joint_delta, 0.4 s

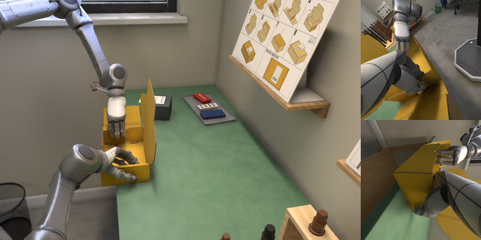R joints 32 41 -75 119 -9 -49 4, 543 -36 836, 72 -8 -68, 12 99 0, 29, tips 15 30 134, 25 77 136, 6 73 135, -11 72 131. L joints 87 60 -132 101 -8 24 63, 516 190 849, 0 0 -100, 11 99 0, 0, tips 17 -40 134, 24 -55 135, 6 -56 134, -11 -55 132. Torso joints 752. Base. Camera 446 -803 1495, 28 82 -51, 95 -30 3

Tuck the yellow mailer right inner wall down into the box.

R499505501501501504500490t500508498i499494499m500497499r499497500 L497500502501500497498500t498487495i499507497m500501500r500504498 B500500500
